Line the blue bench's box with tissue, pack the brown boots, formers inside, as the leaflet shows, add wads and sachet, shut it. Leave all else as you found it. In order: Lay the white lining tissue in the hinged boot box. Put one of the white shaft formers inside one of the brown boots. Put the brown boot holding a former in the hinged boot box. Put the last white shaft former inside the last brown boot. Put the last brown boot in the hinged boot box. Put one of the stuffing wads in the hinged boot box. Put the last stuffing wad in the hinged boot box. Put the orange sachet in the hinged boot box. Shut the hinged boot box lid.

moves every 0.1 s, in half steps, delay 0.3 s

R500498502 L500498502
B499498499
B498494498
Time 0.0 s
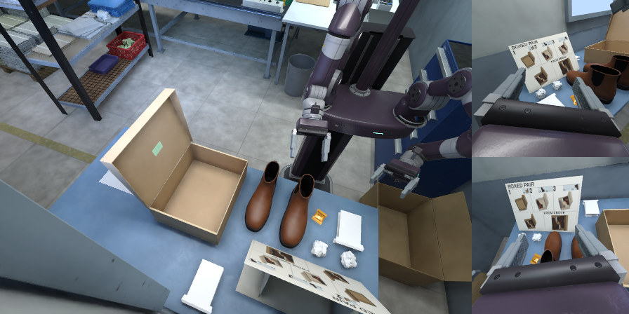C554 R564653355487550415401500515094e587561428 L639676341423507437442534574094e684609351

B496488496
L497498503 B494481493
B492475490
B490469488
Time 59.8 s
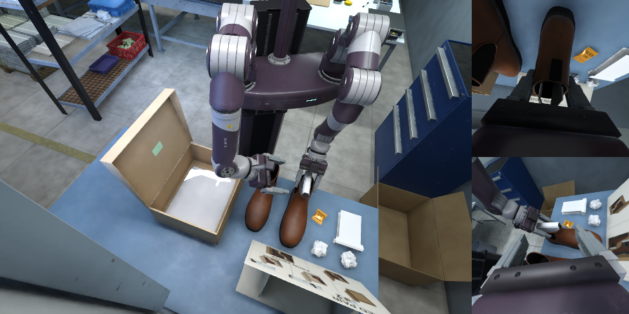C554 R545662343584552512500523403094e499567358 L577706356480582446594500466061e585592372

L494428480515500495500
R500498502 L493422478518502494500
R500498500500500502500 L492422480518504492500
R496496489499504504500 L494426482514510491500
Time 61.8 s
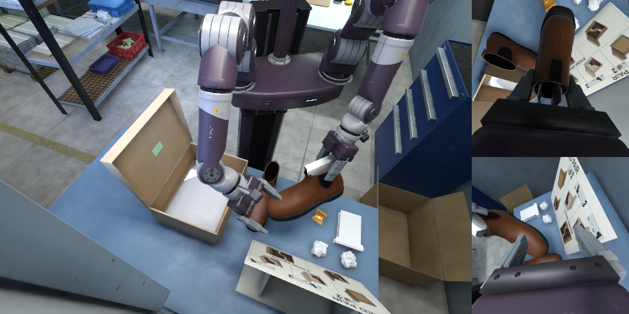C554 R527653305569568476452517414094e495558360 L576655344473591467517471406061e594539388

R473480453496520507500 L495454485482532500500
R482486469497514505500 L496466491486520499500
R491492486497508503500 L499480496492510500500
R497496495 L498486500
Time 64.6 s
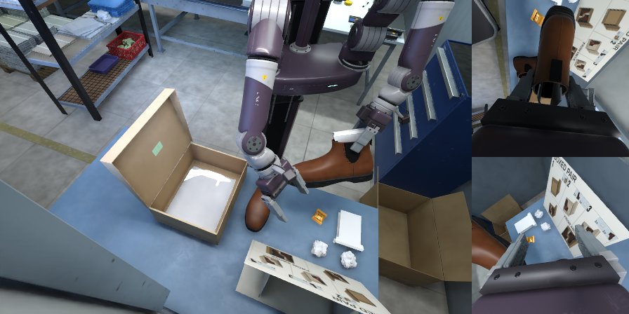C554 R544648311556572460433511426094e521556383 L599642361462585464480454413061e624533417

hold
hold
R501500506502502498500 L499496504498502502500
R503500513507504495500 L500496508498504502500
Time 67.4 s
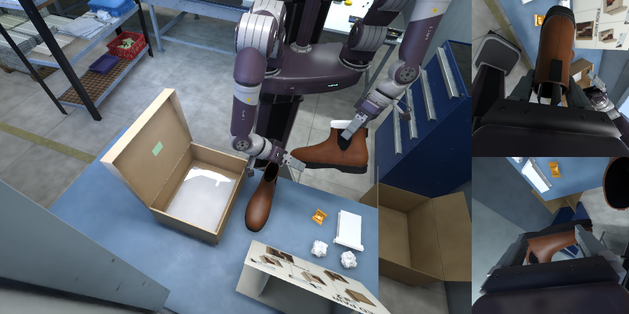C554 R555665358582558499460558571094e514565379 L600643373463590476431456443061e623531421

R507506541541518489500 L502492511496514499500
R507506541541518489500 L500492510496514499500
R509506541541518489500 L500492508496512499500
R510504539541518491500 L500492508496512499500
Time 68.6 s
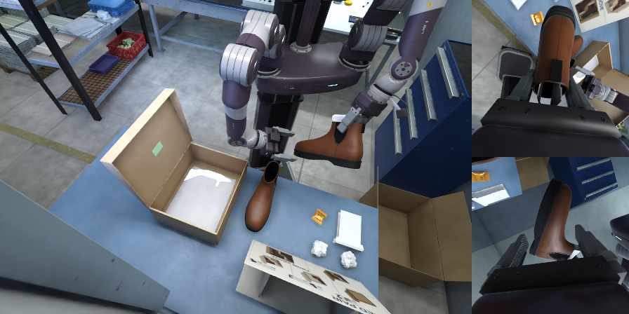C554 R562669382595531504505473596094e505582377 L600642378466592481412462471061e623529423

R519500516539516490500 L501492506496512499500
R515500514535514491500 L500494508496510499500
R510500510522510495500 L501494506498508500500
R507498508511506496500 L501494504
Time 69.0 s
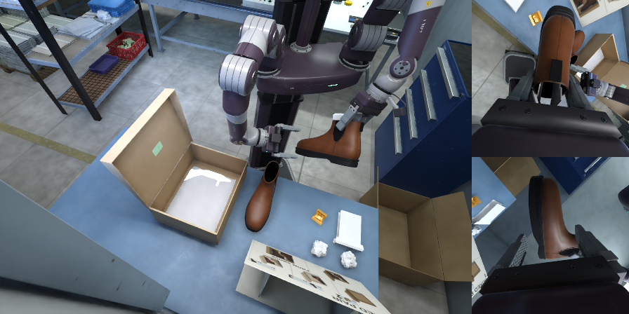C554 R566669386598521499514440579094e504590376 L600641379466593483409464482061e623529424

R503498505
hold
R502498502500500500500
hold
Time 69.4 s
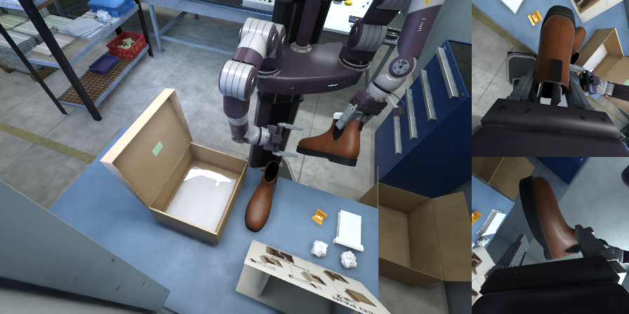C554 R567669387598518496515431571094e504592376 L600641380467593483408464486061e622528425

R501500504
R501506506
R503514507
R506524510
R510528512500502500500
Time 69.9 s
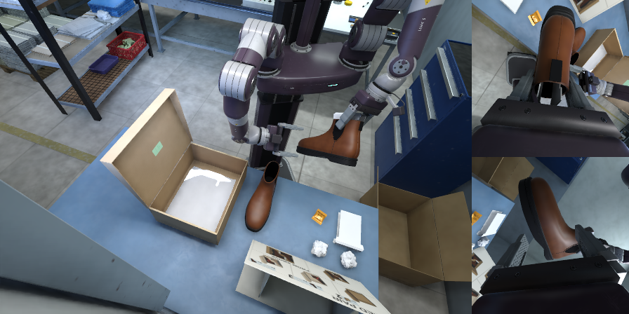C554 R567670387598518496515431571094e504593375 L600641379467593483408464485061e622528425

R523522509
R538514504
R546508504
R551502503
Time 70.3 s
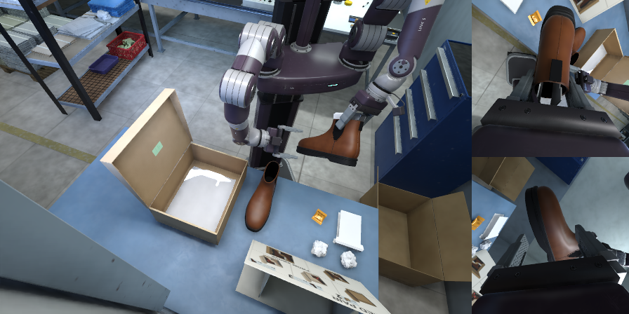C554 R569675389598517495515431570094e505598375 L600641379467593483408464485061e623528425

R551500503
R549496503
R545494500
R540494496
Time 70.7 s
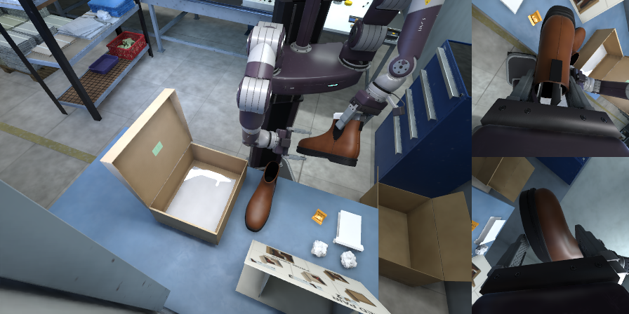C554 R581677389598517496515431570094e520601372 L600641379467593483408464485061e622528425

R529494496
R521494496
R511496498
hold
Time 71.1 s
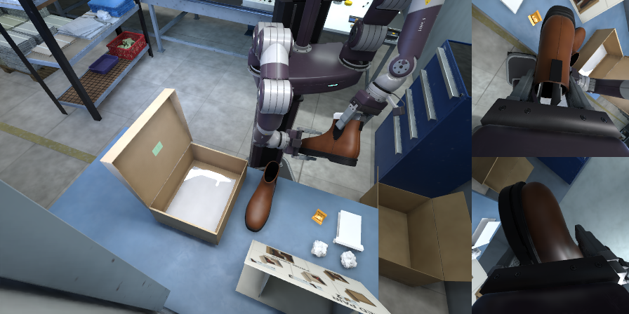C554 R589676388598518496516431570094e531601371 L600641379467593483408464485061e622528425

L499496504500500500500
R500498502498500500460
R500498502498500500460
R502498502500500500460
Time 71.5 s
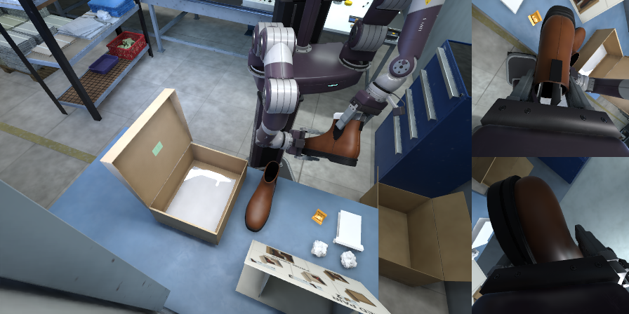C554 R591676387598518495516431570094e533600370 L600641380467593483407465485061e622528425

R502500502500500500490
R502500502500502500490
R500498502502502500490 L500494502
hold
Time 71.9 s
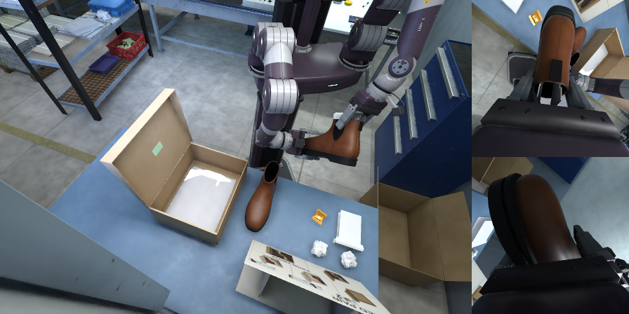C554 R591676387598517496515431571088e533600371 L600641380468593484407465486061e622528425

hold
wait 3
L500498502498500500525
R500498502500500500500 L499498504
L501492504500500500500
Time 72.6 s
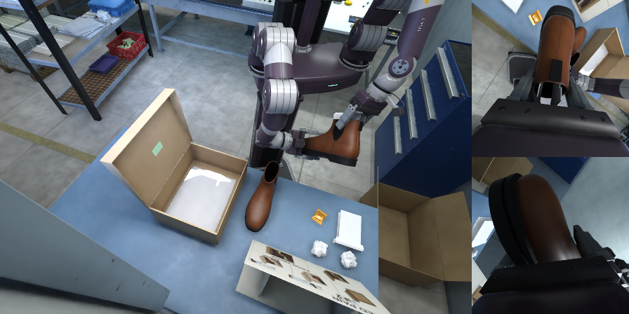C554 R591676387598517496515431571088e533600370 L600641380467593484407465486061e622528425

R502496502 L507480506
L514456509
R500496502 L521436515
R493496496503506503500 L523432517
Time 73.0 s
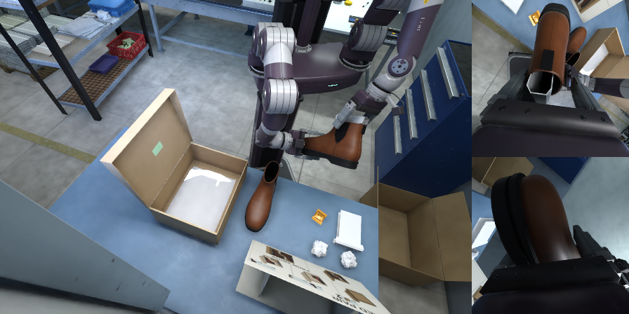C554 R590676387598517496515431571086e533600370 L600641380468593484407466486086e622528425

R487494485509512504500 L521440515
R474492468517522506500 L514462509
R463492455523530507490 L505484503
R453492451527536506500
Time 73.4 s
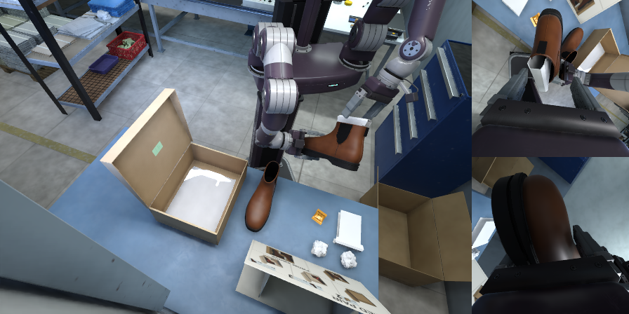C554 R589676386598519493519429568085e532599370 L604627382467593483407465486086e625522440

R450490450527538506500 L500498502
R447488451527538506500
R445488453527538506500
R443488453525540506500
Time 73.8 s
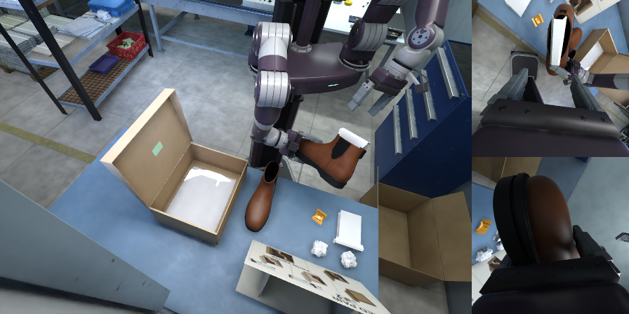C554 R582675378594527477535420549085e526594371 L606624382468593483407465486086e625522441

R439488452525540506500
R437488451526540504500
R435486451524542503500
R434486455522542503500
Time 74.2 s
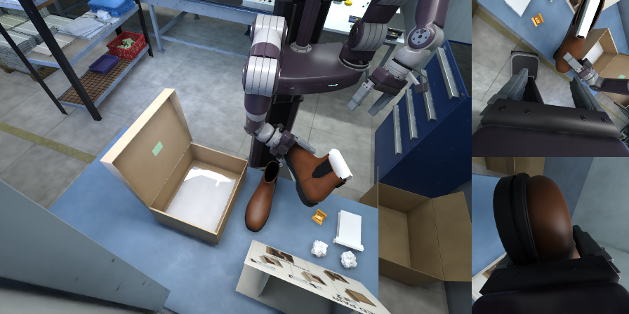C554 R568674366580541455551415512085e517583373 L606624383468593484407465486086e625521441

R434484457520542502500
R435484459520544502500
R435484461520544500500
R434486465518544500500
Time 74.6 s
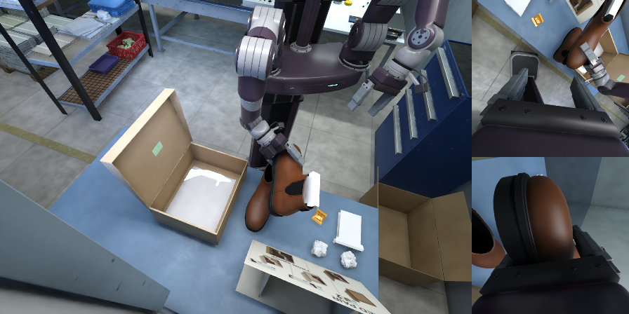C554 R553672355562553442550417478085e513572377 L606624383468593484407465486086e625521441

R436488467516544500500
R437488470517546498500
R439490472517546498500
R442492477517544496500
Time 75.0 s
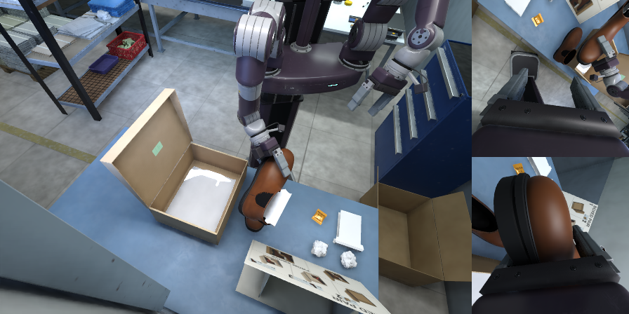C554 R538670347540564434537423448085e513563380 L606624383468593484407465486086e625521441

R443492479515546495500
R445494482515546495500
R446496484514546493500
R446496484514546493500
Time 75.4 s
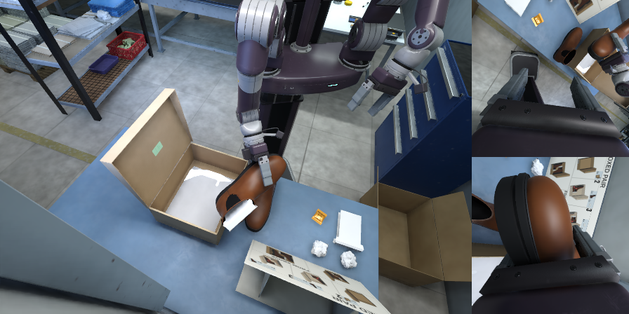C554 R526669342523572434515431430085e514558382 L606624383468593484407465486086e625521441

R448496484514546493500
R450496485512546490500
R452496487512546490500
R454494488512544490500
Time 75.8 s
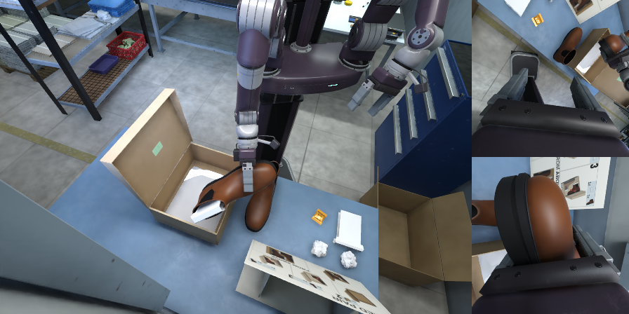C554 R514669339504579439483441421085e515555383 L606624383468593484407465486086e625521441

R456494488511544488500
R456494486511546486500
R457494489511546486500
R461492491509544486500
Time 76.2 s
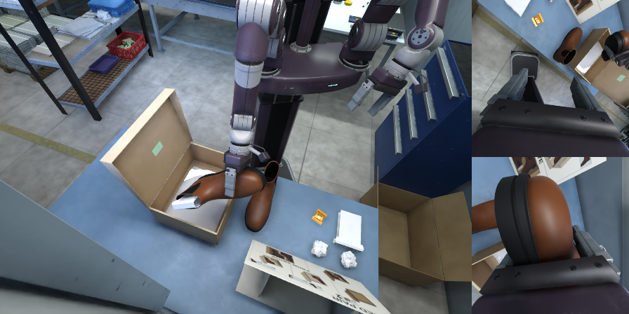C554 R502670335491587451447454428085e513553384 L606624383468593484407465486086e625521441

R463492492510542484500
R464496496510544482500
R463496500508544481500
R462500504510542482500
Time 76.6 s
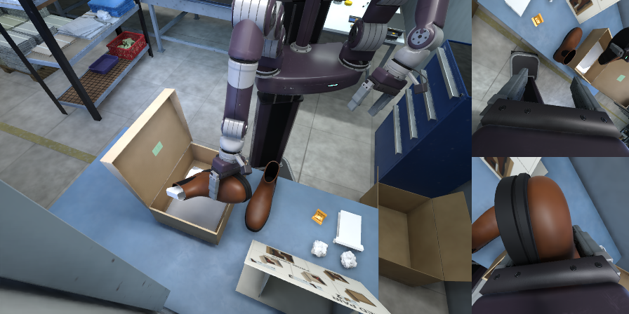C554 R494670333487591462423467446085e511554384 L606624383468593484407465486086e625521441

R466500507510540482500
R474504509510540482500
R477506509513542480500
R481508512513542478500
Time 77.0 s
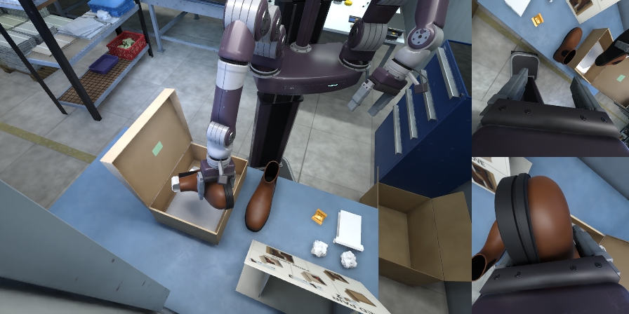C554 R486671332492597475404487477085e505558383 L606624383468593484407465486086e625521441

R483510513513540478500
R486510515513536480500
R491508514510532482500
R494504511507522487500
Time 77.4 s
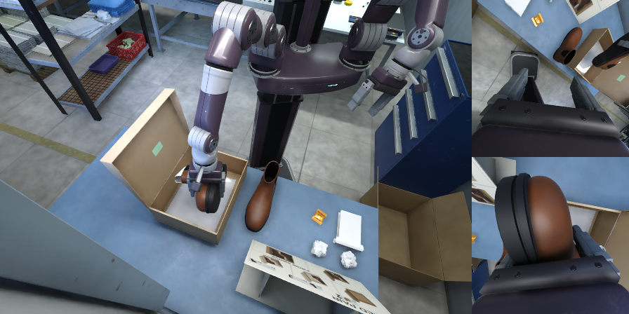C554 R481673333501599484400502506085e501562382 L606624383468593484407465486086e626521441

R499500506504510493500
R501496504503504497500
hold
hold
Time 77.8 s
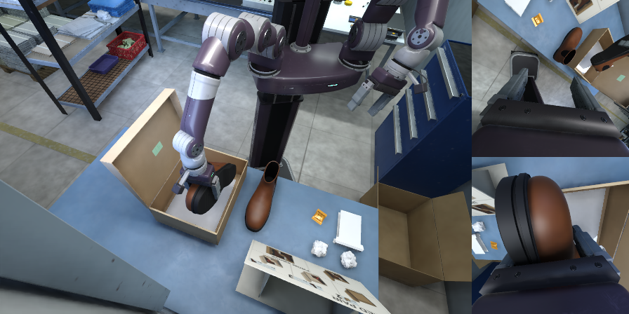C554 R478676336513599490406515531085e495568382 L605624383468593484407465486086e626521441

R502494502500500498500
hold
hold
R503494505
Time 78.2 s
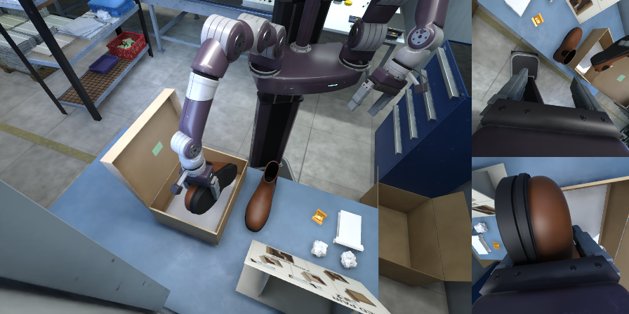C554 R478676336514599491407516532085e495568382 L606624383468593484407465486086e626521441

hold
hold
L505500505
hold
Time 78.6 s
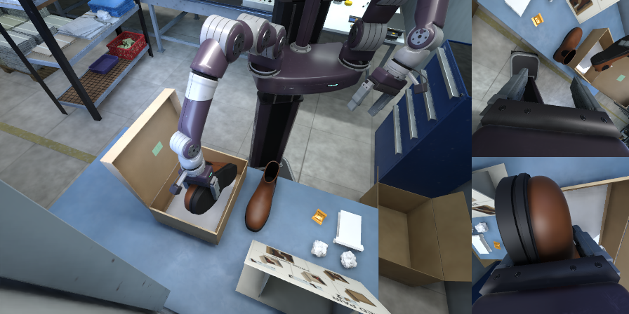C554 R478676336514599490407517532085e495568382 L605624383468593484407465486086e626521441

hold
hold
R503496515502502498500
R506498530
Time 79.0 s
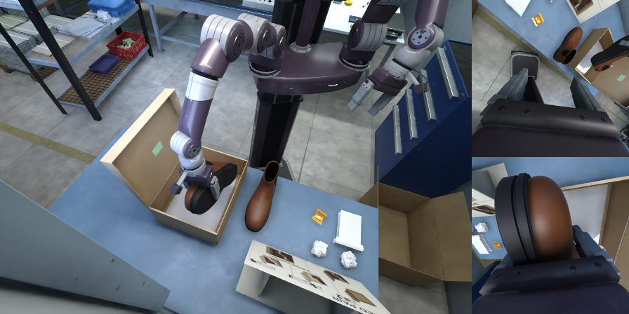C554 R478676336514599491407517532085e495568382 L606624383468593484407465486086e626521441

R511500554502502498500
R515502573502504498500
R516508577502504498500
R515516571502504498500
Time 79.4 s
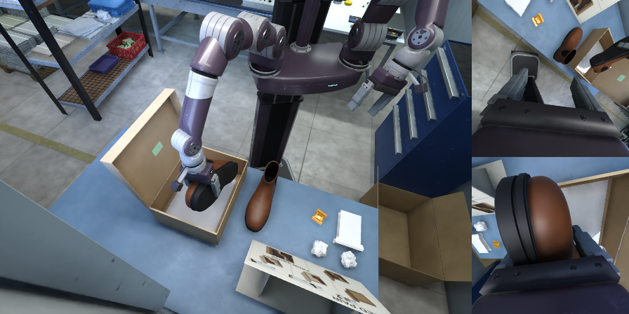C554 R479677341514599491407517533085e494565384 L606624383468593484407465486086e626521441

R514536548 L502498502
R513554525
R512564511
R512566509502500498500
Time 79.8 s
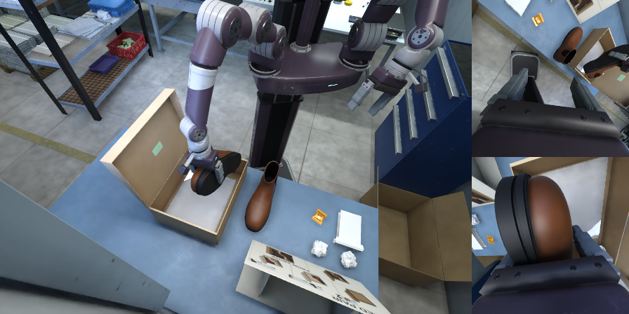C554 R482682355514598490408517536085e492564387 L606624383468593484407465486086e626521441

R512564509
R510562508
R508554508502500498500
R505544503504500499500
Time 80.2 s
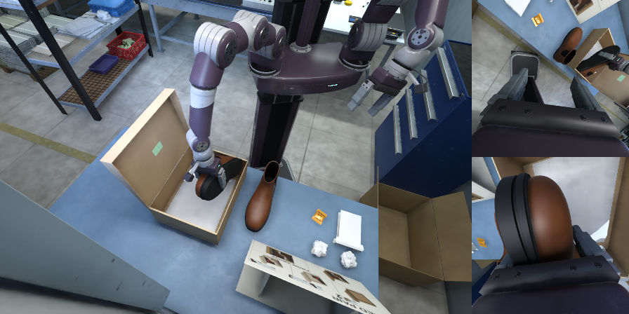C554 R484696356515598491408517536085e491573384 L606624383468593484407465486086e626521441

R506538499507500497500
R508536493509500496500
R508536490511498494500
R507534487513498495500
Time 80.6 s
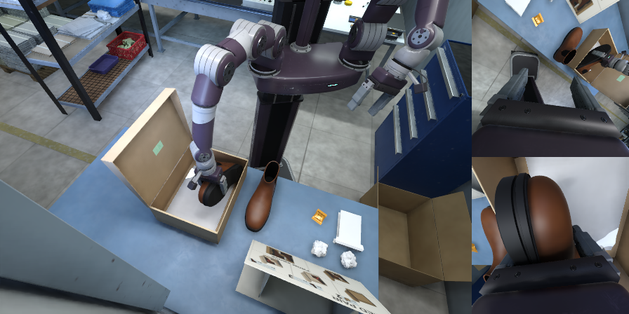C554 R485710356516598493408517536085e490588380 L606624383468593484407465486086e626521441

R509534488515498495500
R511536486512498492500
R513536488510498492500
R512530492510498494500
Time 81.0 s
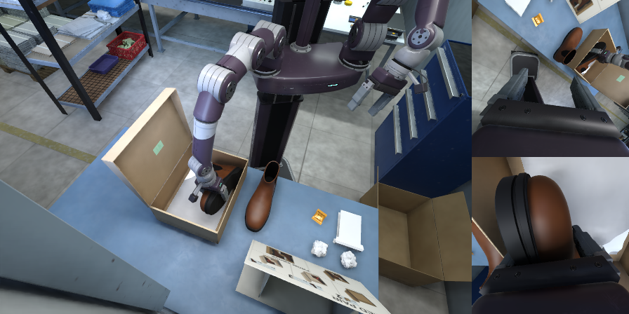C554 R486717354519598504408517536085e491596377 L606624383468593484407465486086e626521441

R509520498505498495500
R508512500501500496500
hold
R503500503
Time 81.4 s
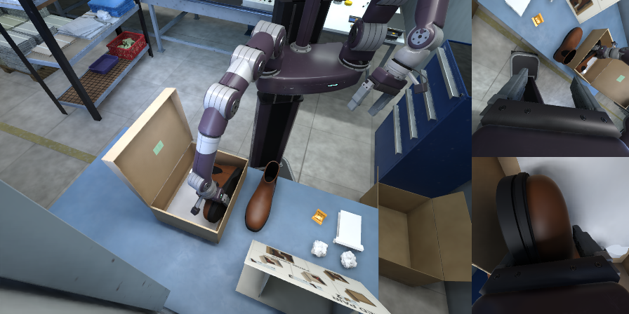C554 R488725352523596516408516536085e494610376 L606624383468593484407465486086e626521441

hold
hold
hold
hold
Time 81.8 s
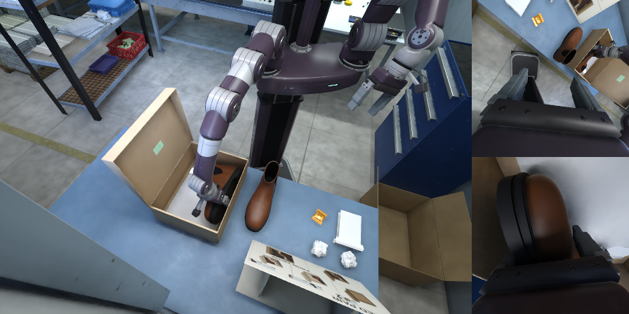C554 R489726352523596517408516536085e495614376 L606624383468593484407465486086e626521441

hold
hold
hold
hold
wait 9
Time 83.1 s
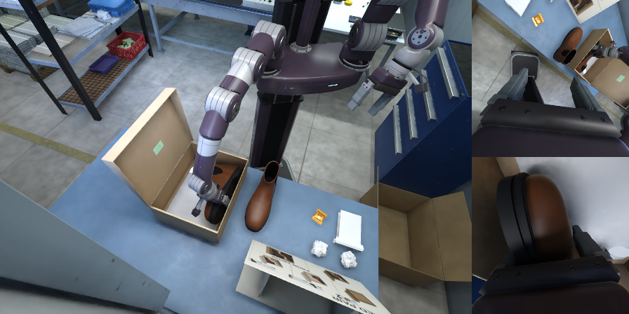C554 R489726352524596517409517537085e494614376 L606624383468593484407465486086e626521441

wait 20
R502496500498498500510 L502498502500500500508
R502498502
R501496504500500500500
R501496504502500500500
hold
R499496504
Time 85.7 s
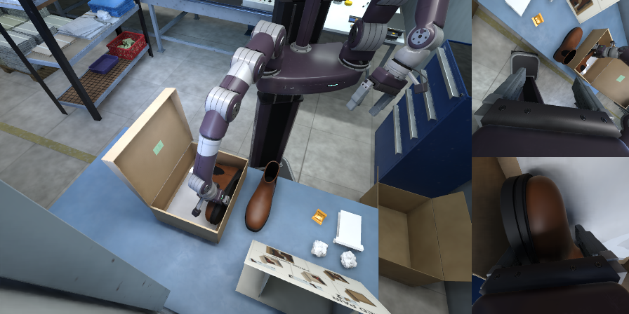C554 R489726352524596517408516537094e494613376 L606624383468593484407465486094e626521441

R497492503
R497482503
R497470505
R495456505
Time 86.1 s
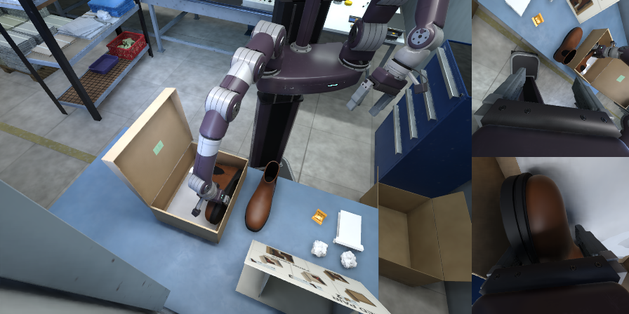C554 R488726352524596518408516536094e494613376 L606624383468593484407466486094e625521441

R494444507
R492428507
R490416508 L504502501
R488418508 L504512493503490503500
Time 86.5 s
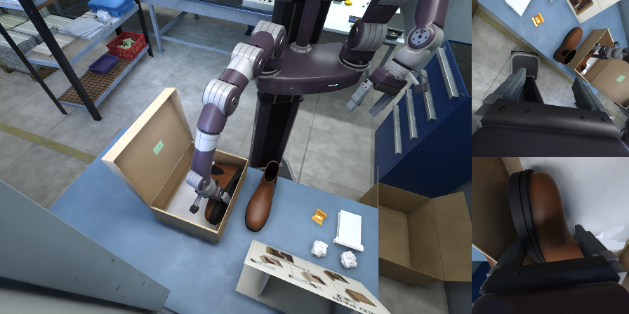C554 R487717353523596517408516536094e493603376 L606624383468593484407466486094e626521441

R490434506 L504526482508480508500
R497460503 L506544471513466513500
R502484502 L511560459517456516500
L514568454519450516500
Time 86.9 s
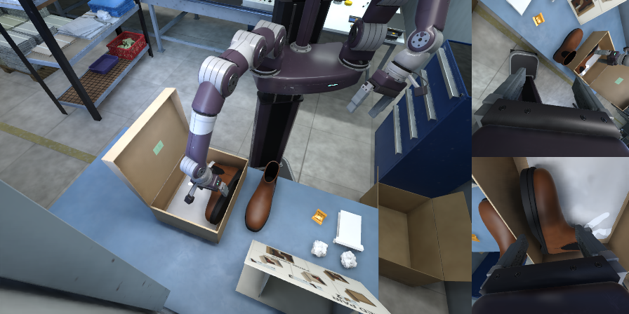C554 R485702354523596517408516536094e492591377 L606626381467593484409464481094e626522439

R502496502 L514572456518448518500
L514572456517446518500
L516572456517446516500
L516574456517446516500
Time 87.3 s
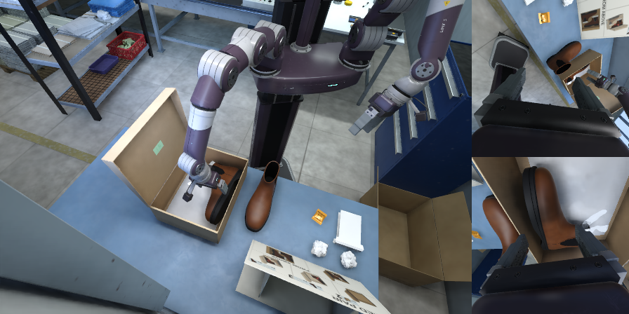C554 R484699354524596517408516536094e492587378 L608640372461591485425459447094e628529422

L515574452515444516500
L517574451513444515500
L519576453513446515500
R502498502 L519576453513444517500
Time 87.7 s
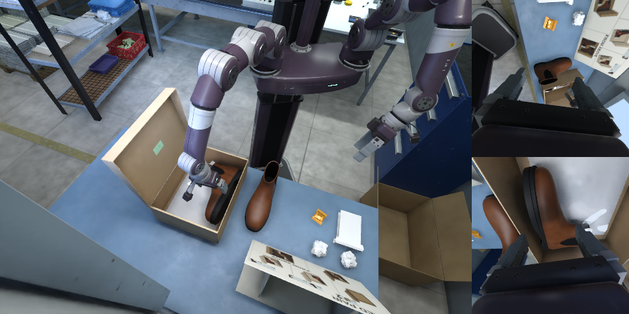C554 R484699354524596517408516536094e492586378 L611659360456587480464462415094e633546402

L520576455511444517500
L522578458511444517500
L522578458509444516500
L524580458509442514500
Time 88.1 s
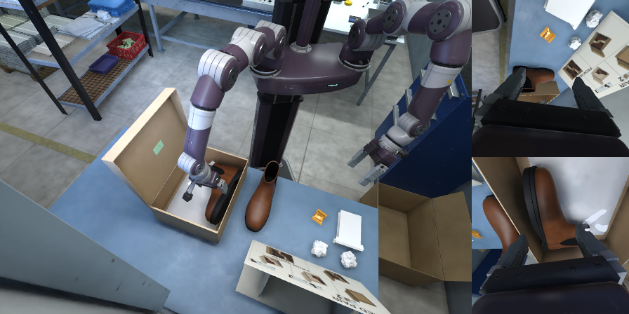C554 R484699354524596517408516536094e492586378 L615676349455584471506470405094e637563391

L526578459507442514500
L525578460507442516500
L525578460505442515500
L525578460503444515500
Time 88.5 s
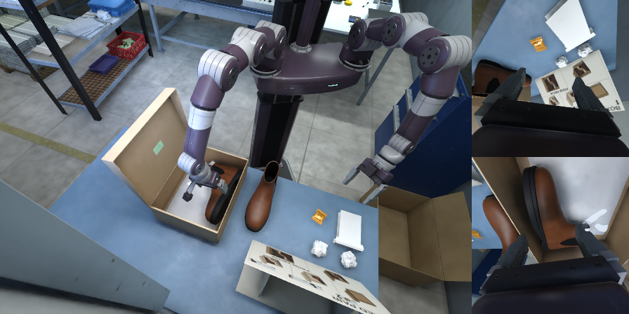C554 R484699354524596517408516536094e492586378 L619694340459582459548481414094e639581385

L523578462501444515500
L520570465501446515500
L516560473499452514500
L510542484498468510500
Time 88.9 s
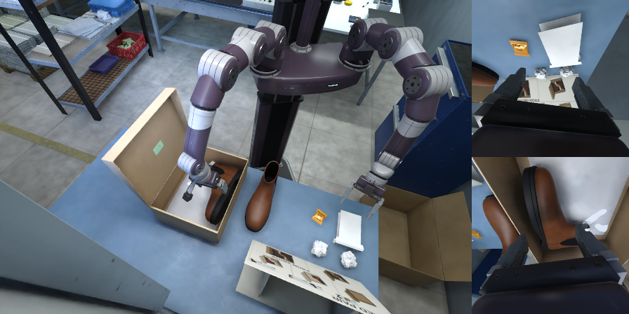C554 R484699354524596517408516536094e492586378 L623709332467579449577491437094e639596383

L506522493499482506500
L505506497500492502500
hold
hold
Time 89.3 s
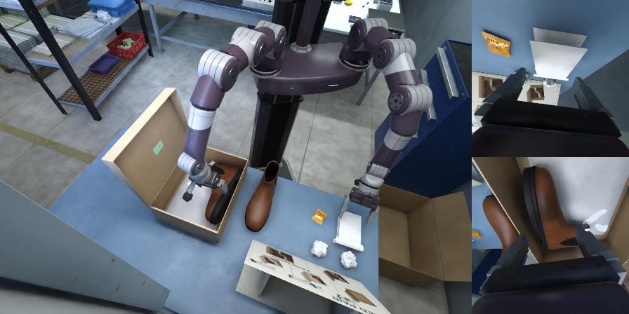C554 R484699354524596518408516536094e492586378 L626721326476577441592500462094e637611383

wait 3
L500496502
hold
L500498502
hold
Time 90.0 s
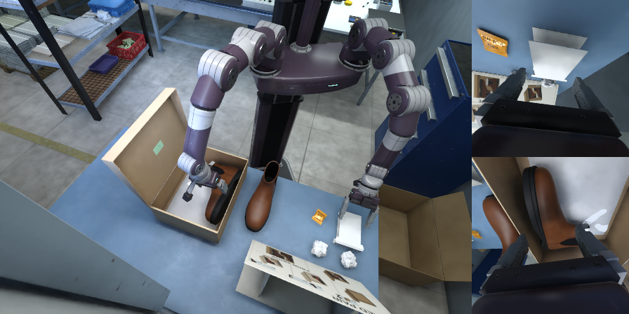C554 R484699354524596518408516536094e492586378 L626722326477577440593500464094e636612383

hold
R496502501500500500460
R488508499500500500460
R474518498500500500460
R464526496500500500460
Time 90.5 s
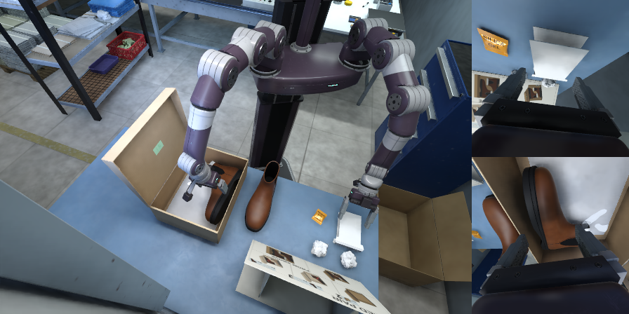C554 R484699354524596518408516536094e492586378 L626722326477577440593500464094e636612383

R460532495500500502460
R461536493500500502479
R475546494
R492560498
